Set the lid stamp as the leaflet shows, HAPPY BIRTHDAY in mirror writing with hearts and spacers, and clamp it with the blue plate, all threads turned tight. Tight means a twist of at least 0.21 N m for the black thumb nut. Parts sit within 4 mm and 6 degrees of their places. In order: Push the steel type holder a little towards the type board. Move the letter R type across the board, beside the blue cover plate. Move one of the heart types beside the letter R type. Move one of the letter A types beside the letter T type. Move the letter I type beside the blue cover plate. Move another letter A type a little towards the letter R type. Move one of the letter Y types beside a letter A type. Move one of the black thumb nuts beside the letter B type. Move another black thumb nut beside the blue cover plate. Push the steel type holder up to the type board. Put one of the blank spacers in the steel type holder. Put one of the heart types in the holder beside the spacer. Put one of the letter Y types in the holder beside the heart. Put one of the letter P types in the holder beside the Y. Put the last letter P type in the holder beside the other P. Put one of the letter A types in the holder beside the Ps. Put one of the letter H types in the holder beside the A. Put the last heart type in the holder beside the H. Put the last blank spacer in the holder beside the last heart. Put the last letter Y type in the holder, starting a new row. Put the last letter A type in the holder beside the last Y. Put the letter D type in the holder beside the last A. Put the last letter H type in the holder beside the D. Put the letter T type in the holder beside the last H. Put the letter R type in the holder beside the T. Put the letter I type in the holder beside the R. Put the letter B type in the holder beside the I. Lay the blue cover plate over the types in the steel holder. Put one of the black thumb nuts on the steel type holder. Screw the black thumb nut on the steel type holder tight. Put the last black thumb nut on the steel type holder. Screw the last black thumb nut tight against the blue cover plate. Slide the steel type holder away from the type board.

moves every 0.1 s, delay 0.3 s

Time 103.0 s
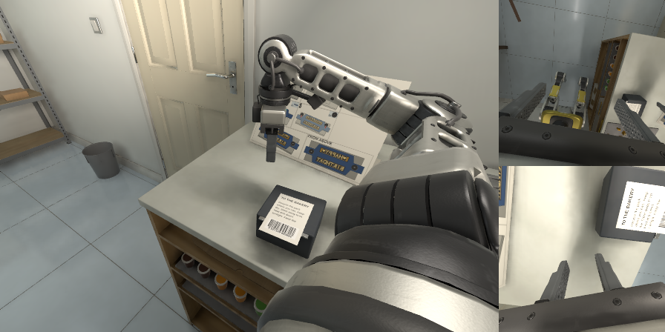C535 R510574362500600500485500401042e571543333 L428505288500600500558500581110e441475221 E445535

R501500500 B500500520
L501500501 B500500510
R501500500500501500500 B496500503
B484500500
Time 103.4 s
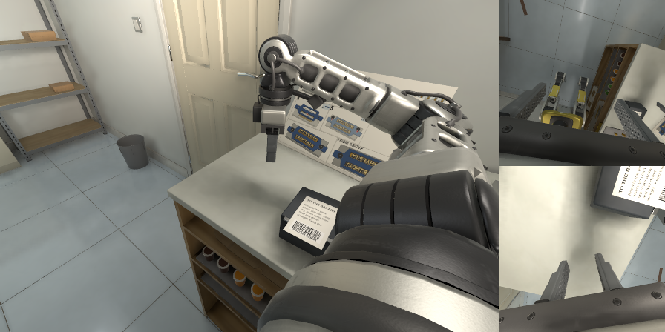C535 R510574362500600500485500401042e571543333 L428505288500600500558500581110e441475221 E445535

B468500500
B455500500
B448500500
B449500500
